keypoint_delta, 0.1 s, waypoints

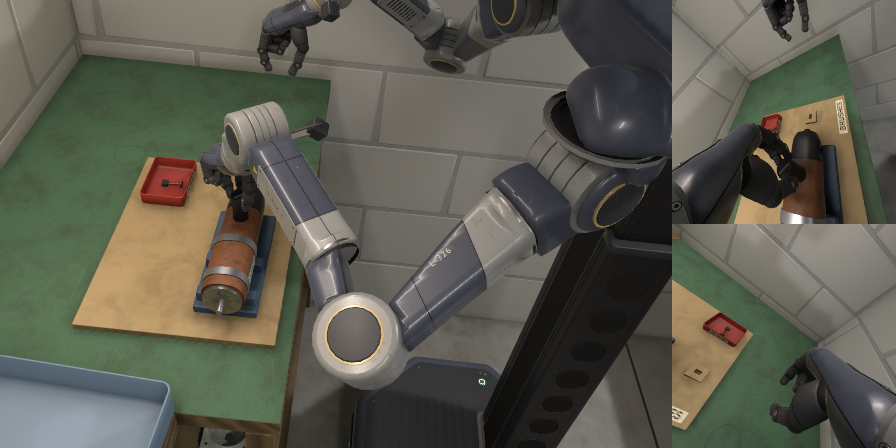R -56 630 1057, -6 100 1, -99 -6 14, 17, tips 15 25 124, 15 70 126, 7 44 74, -10 40 66, -21 39 59. L -101 695 762, 0 100 -1, 45 -1 -89, 21, tips 17 -29 124, 23 -65 125, 5 -65 125, -10 -40 59, -21 -40 54. Base. Camera 1685, 5 70 71, 100 -8 0

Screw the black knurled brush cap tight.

R500500501495500500504500499t500500500i500500500m500500500r500500499l500500500 L499500500478499512523499491t498475491i498513496m501512495r500499498l500499498 B500500500
